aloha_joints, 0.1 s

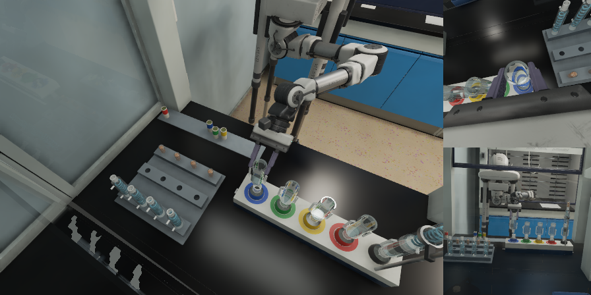R joints -76 103 82 107 102 57 -39, 835 170 275, 71 0 -71, 0 -100 0, 41. Torso joints 655. Base. Camera 1169 265 862, -47 -32 -82, -51 86 -4
[-1.334, 1.790, 1.426, 1.872, 1.787, 0.991, -0.688, 0.38, 0.655, 0.000, 0.000, 0.000]

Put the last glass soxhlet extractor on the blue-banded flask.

[-1.344, 1.784, 1.429, 1.872, 1.789, 0.986, -0.679, 0.32, 0.655, 0.000, 0.000, 0.000]
